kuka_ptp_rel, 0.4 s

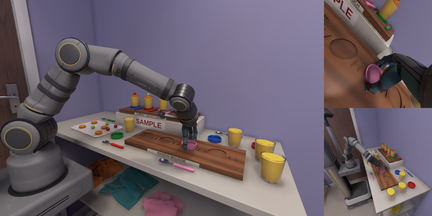R joints 49 29 -10 89 48 51 -85, 408 -362 32, 0 0 -100, 100 0 0, 56, tips 13 4 105, 20 73 105, 5 72 105. Torso joints 439. Base. Camera -98 -551 283, 83 51 -21, 52 -85 0

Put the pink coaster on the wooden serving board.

PTP_REL {A1 1.66, A2 -4.11, A3 -1.67, A4 1.02, A5 -1.47, A6 3.39, A7 1.18}
GRIP(72.4)
SET_thumb({thumb_x 0.1, thumb_y -5.7, thumb_z 0.0})
SET_index({index_x 0.2, index_y 6.3, index_z 0.0})
SET_middle({middle_x 0.0, middle_y 7.7, middle_z -0.1})
